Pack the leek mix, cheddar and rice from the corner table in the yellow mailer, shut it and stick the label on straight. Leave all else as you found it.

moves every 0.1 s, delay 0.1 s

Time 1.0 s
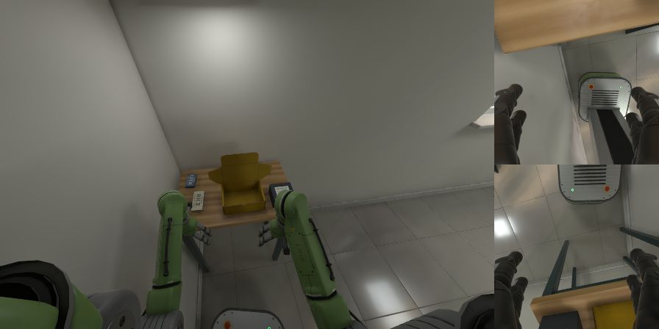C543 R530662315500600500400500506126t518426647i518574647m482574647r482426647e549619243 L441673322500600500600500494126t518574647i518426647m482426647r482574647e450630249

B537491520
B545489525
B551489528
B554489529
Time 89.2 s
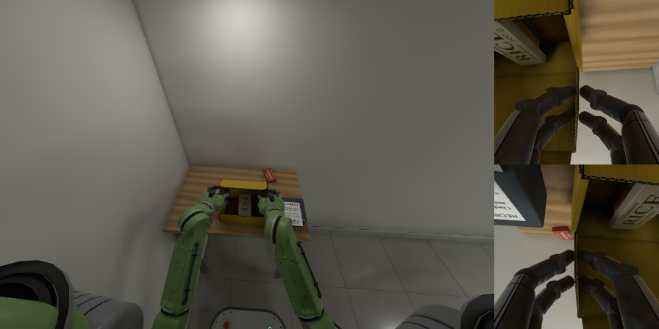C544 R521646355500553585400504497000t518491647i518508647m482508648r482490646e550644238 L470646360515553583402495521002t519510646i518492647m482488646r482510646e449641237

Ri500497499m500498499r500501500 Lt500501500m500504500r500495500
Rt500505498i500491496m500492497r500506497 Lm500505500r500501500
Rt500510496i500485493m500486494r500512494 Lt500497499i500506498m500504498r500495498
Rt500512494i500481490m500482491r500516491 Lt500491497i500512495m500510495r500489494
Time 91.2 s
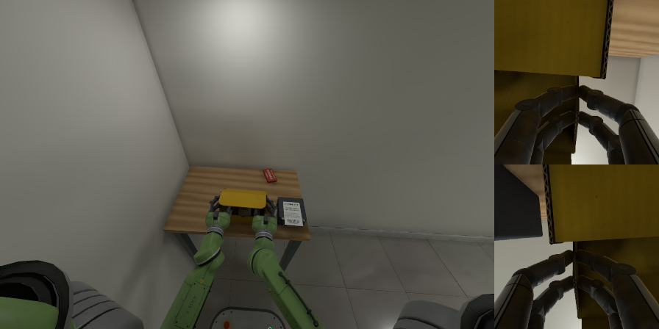C544 R519655350512519597401496513000t518492646i518505646m482506646r482493646e558646228 L472655354504520598400505503000t519507646i518493646m482493646r482506646e441643222

L500501498502500500500
L500500499
hold
Lt500491496i500512495m500511495r500488495
Ri500484492 Lt500497499i500504499m500504499r500496499
Lt500501500i500499500m500499500r500501500
Lt500501500i500499500m500499500
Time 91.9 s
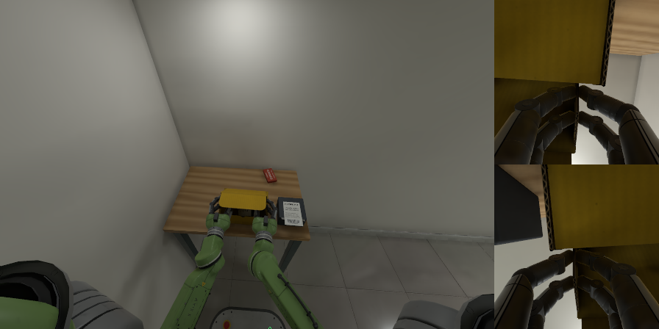C544 R519655350512517598401496513000t518492646i518505646m482506646r482493646e558646228 L472655354504517599400505503000t519508647i518493647m482492647r482507647e441643221

Lt500502499i500498499m500498499r500501499
Lt500502499i500498499m500498499r500502499
R500500499 Lt500505500i500494500m500494500r500506500
Lt500512500i500489501m500489501r500513500
Lt500518500i500484501m500484501r500516500
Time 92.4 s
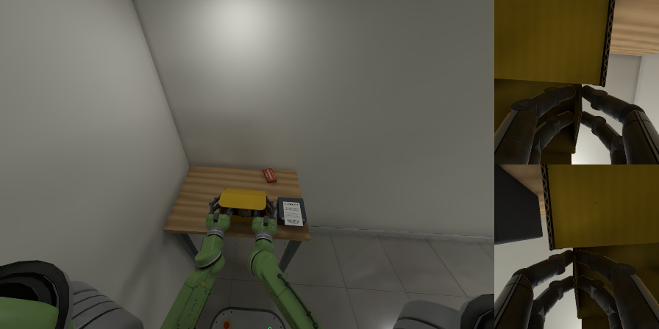C544 R519655350512517598401496513000t518492646i518505646m482506646r482493646e558646228 L472655354504517598400505503007t519512646i518490646m482489646r482511646e441643221

Lt500519499i500482500m500482500r500518500
Lt500512500i500486500r500513500
Lt500504500i500491500m500492500r500508500
hold
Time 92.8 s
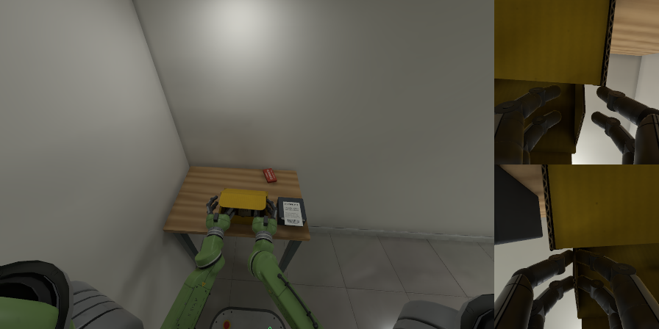C544 R519655350512517598401496513000t518492646i518505646m482506646r482493646e558646228 L472655354504517598400505503042t519531646i518473647m482472647r482528647e440643221

hold
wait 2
Rt500512494m500485493 L500499499
L500499497
L500499495
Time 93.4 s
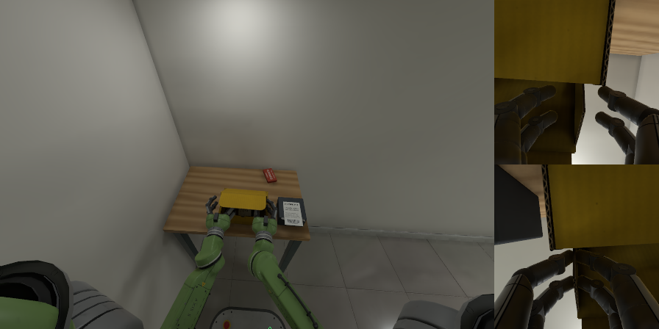C544 R519655350512517598401496513000t518492646i518505646m482506646r482493646e558646228 L472655354504517599400505503050t519533646i518467647m482467647r482533646e440643221

L499498491
L499497486
L500496481
L499496478
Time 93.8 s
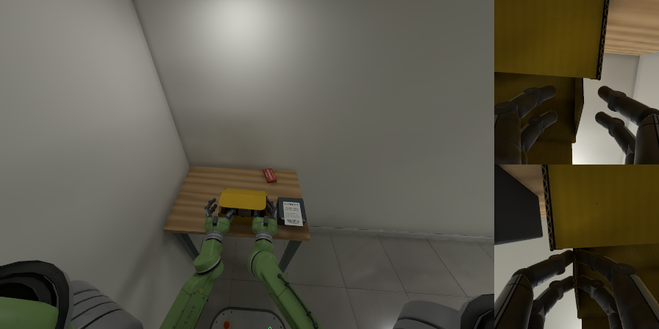C544 R519655350512517598401496513000t518492646i518505647m482506646r482493646e558646228 L472654349504517598400505503050t519533646i518467647m482467647r482533646e438642218

L499496476
L499496475500500501500
L499495474499501506500
L499494474498503512500
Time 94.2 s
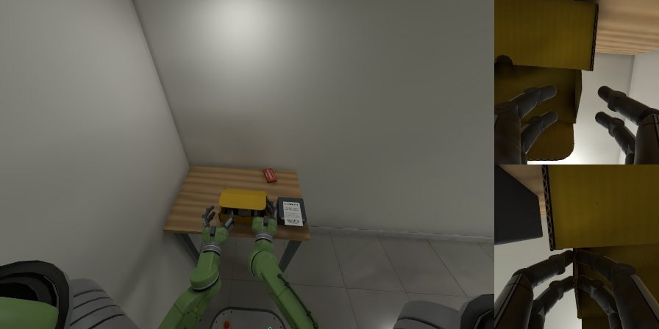C544 R519655350512517598401496513000t518492646i518505647m482506646r482493646e558646228 L471653339504518598400503503050t519533646i518467647m482467647r482533646e431638211

L501490472495505519500
L503485471491506524500
L506478476487508527500
L510472484485510530500
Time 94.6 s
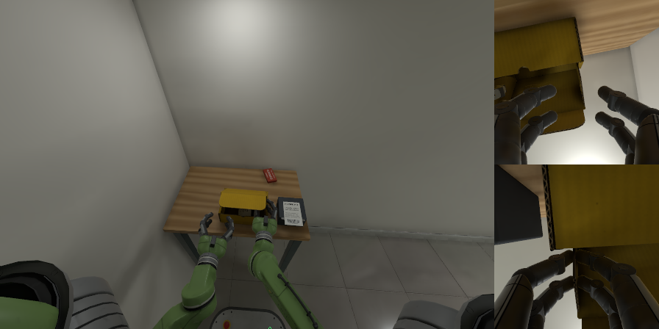C544 R519655350512517598401496513000t518492646i518505647m482506646r482493646e558646228 L471649328505526596403479510050t519533646i518467647m482467647r482533646e419631208

L515470492483513531500
L518470498482516531500
L520472507481519529500e551515541
Re500498500 L521475515481521528500e562512552
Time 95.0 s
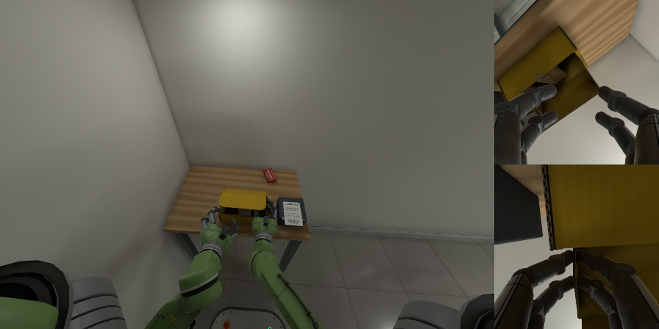C544 R519655350512517598401496513000t518492646i518505647m482506646r482493646e558646228 L478636323504554584430442541050t519533646i518467647m482467647r482533646e423632218

L522480522481523526500
Ri500485493r500516492 L521484527481524524500
L520488531482524521500
L519492533483523518500
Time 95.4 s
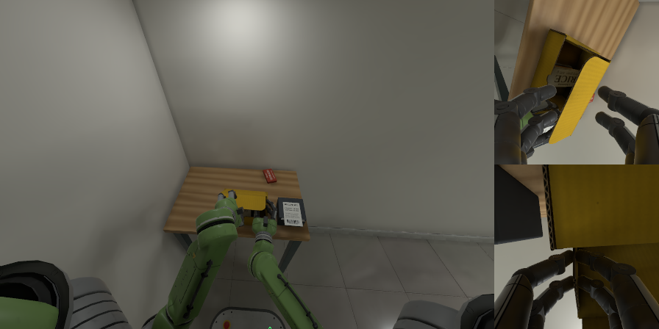C544 R519656350512517598401496513000t518492646i518505647m482507647r482493646e558647228 L487630333505577564474439575050t519533646i518467647m482467647r482533646e448634243

L516495530486520514500
L513499525489515509500
L509506516493509504500
L505511507496503501500
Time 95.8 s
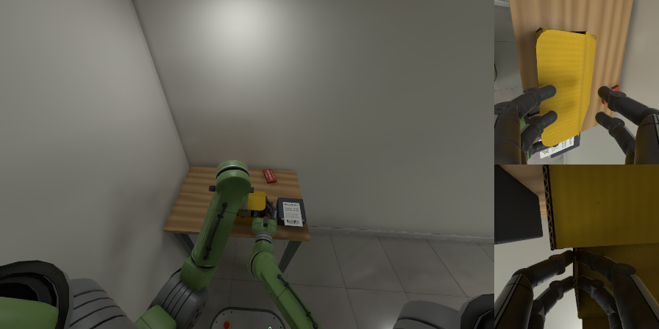C544 R519656350512517598401496513000t518492646i518505647m482507647r482493646e558647227 L494629345504589546507454589050t519533646i518467647m482467647r482533646e461623264

L502511501
L500508498
L500504498
hold
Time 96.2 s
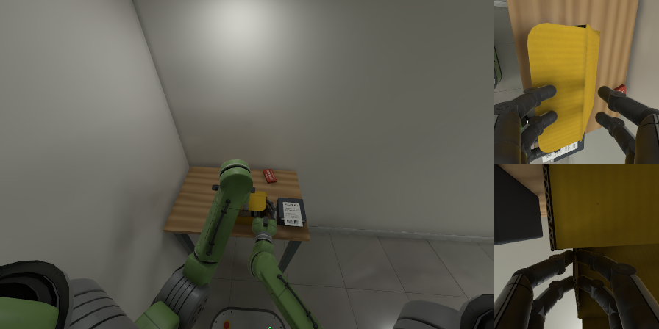C544 R519656350512517598401496513000t518492646i518505647m482507647r482493646e558647228 L494633346504590543508456590049t519533646i518467647m482467647r482533646e462623266

L500501499
hold
hold
Li500499500
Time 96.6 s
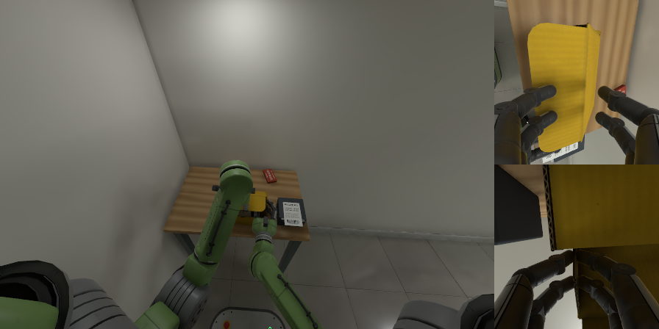C544 R519656350512517598401496513000t518492646i518505647m482507647r482493646e558647228 L495633346504590543508456590049t519533646i518467647m482467647r482533646e462624265

Rt500506497i500492497m500492497r500508496
Rt500501500i500499500m500499500r500501500
Rt500499500i500501500m500501500r500499500
Rt500499500i500502500m500501500r500499500 Lm500499500
Rt500498499i500502499m500502499r500498499
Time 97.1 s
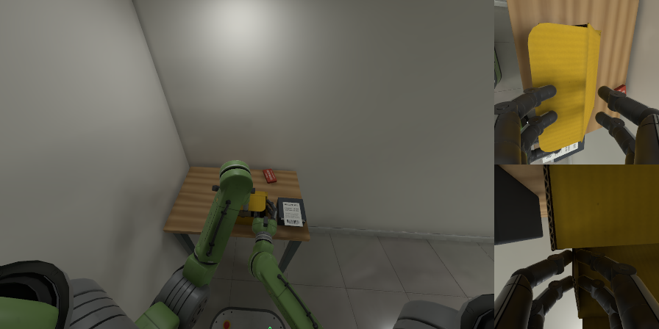C544 R519656350512517598401496513001t518490647i518507647m482508647r482491646e558647228 L494633346504590543508456590049t519533646i518467646m482467647r482533646e462624265

Ri500503500m500503500r500498500
Rt500492500i500511500m500510500r500491500
Rt500485500i500516500m500514500r500486500 Li500499500
Rt500481500i500519500m500518500r500482500
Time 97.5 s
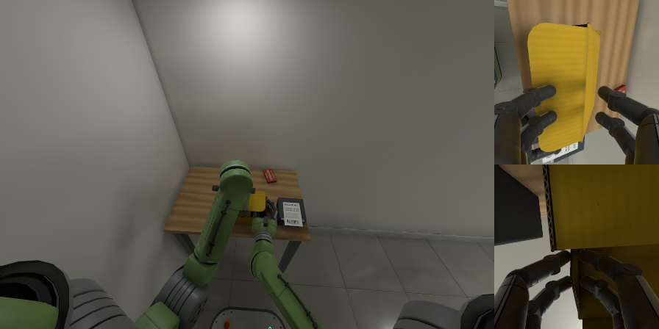C544 R519656350512517598401496513008t518486646i518510647m482512647r482488646e558647227 L494633345504590543508456590050t519533646i518467646m482467647r482533646e462624265

Rt500483500i500519500m500519500r500481501
Rt500484500i500519500m500519500r500481500
Rt500484500i500519500m500519500r500481500
Rt500488500i500515500m500515500r500486500 Li500498500
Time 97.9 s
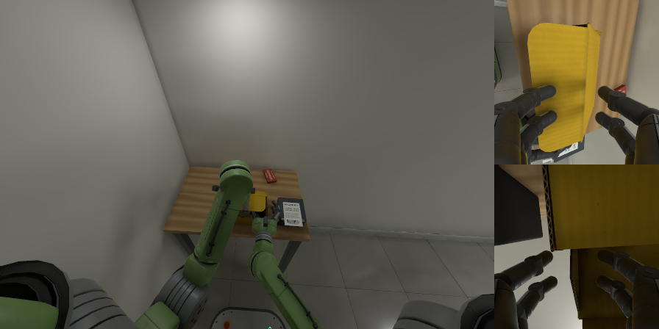C544 R519656350512517598401496513058t518461647i518536647m482536647r482464647e558647227 L495633345504590543508456590050t519533646i518467646m482467647r482533646e462624265

Rr500491500
hold
Li500499501
hold
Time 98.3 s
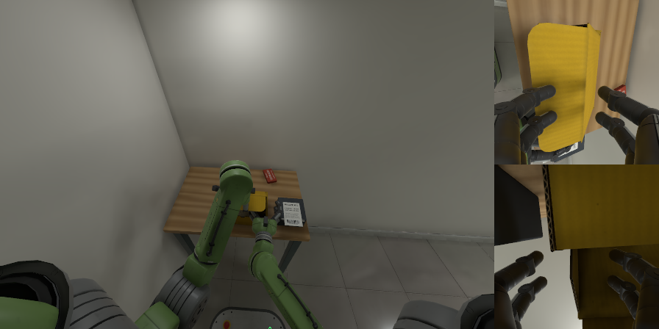C544 R519656350512517598401496513079t518452647i518547647m482548647r482452647e558647227 L495633345504590543508456590050t519533646i518467646m482467647r482533646e462624265

hold
R499499498
R499499496
R499498493 Li500499500
